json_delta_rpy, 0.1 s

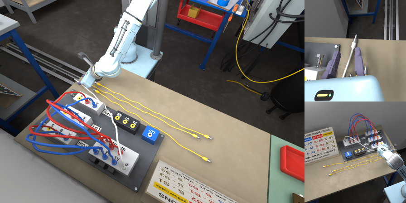R 465 6 53, 18 -77 -61, -97 -23 -1, 37. Camera 833 500 665, -54 -17 -82, -43 90 9

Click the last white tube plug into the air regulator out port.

{"arm": {"position": {"x": 0.2, "y": -4.3, "z": -4.1}, "rotation": {"roll": 0.0, "pitch": 0.0, "yaw": -0.5}, "grip": 0.41}}
